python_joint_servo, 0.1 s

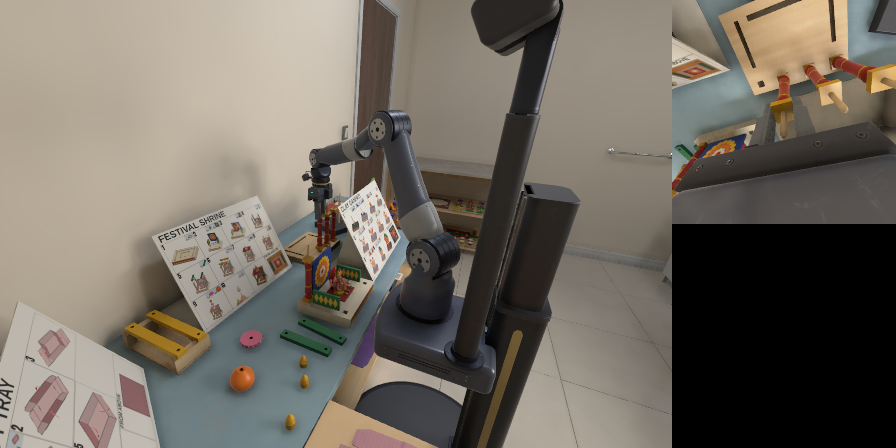R joints 25 37 72 0 71 -23, 517 -215 184, 1 0 -100, -3 -100 0, 25. Torso joints 477. Base. Camera -4 801 632, 37 -84 -39, -91 -42 3
arm.servo_j([0.441, 0.640, 1.248, 0.003, 1.247, -0.409])
arm.gripper.move(0.025)
torso.move(0.477)
base.move(0.000, 0.000, 0.000)

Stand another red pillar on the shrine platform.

arm.servo_j([0.425, 0.602, 1.220, 0.002, 1.315, -0.402])
arm.gripper.move(0.002)
